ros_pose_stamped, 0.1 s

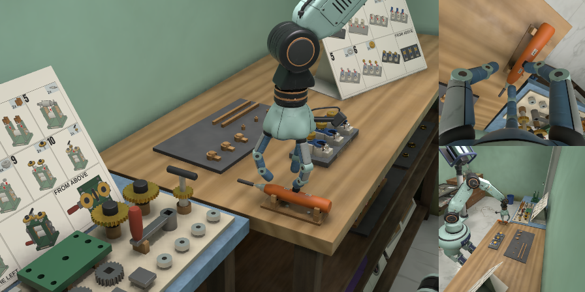R 352 316 68, -1 1 -100, 0 100 1, 51, tips 0 -34 146, 28 16 145, -29 17 147. Base. Camera -14 1125 584, 48 -75 -46, -85 -53 -2
pose: {position: {x: 0.3518, y: 0.3160, z: 0.0677}, orientation: {x: -0.002, y: -1.000, z: -0.007, w: 0.003}}
gripper: {position: 0.0510}
thumb: {thumb_x: 0.0000, thumb_y: -0.0341, thumb_z: 0.1464}
index: {index_x: 0.0280, index_y: 0.0162, index_z: 0.1453}
middle: {middle_x: -0.0294, middle_y: 0.0170, middle_z: 0.1465}
base: {forward: 0.0000, left: 0.0000, turn_left: 0.000}

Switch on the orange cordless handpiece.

pose: {position: {x: 0.3572, y: 0.3151, z: 0.0637}, orientation: {x: -0.002, y: -1.000, z: -0.003, w: -0.002}}
gripper: {position: 0.0537}
thumb: {thumb_x: 0.0000, thumb_y: -0.0347, thumb_z: 0.1463}
index: {index_x: 0.0318, index_y: 0.0177, index_z: 0.1471}
middle: {middle_x: -0.0291, middle_y: 0.0171, middle_z: 0.1469}
base: {forward: 0.0000, left: 0.0001, turn_left: 0.000}
